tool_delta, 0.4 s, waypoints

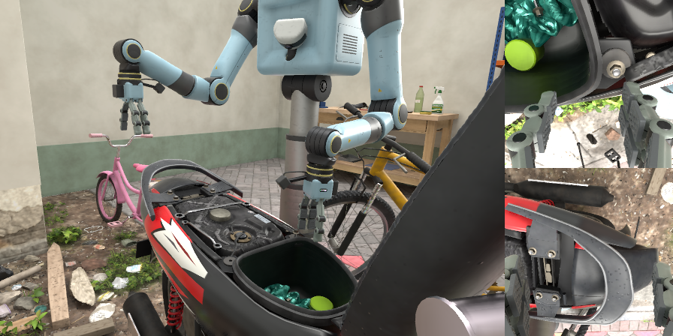R -356 130 1003, 0 100 0, -69 0 73, 104. L 158 341 784, -5 100 1, -22 -2 98, 60. Camera 1057, 1 22 97, 100 -3 0

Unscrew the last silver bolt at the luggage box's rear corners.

R501501501500500500500 L526491502500500500500
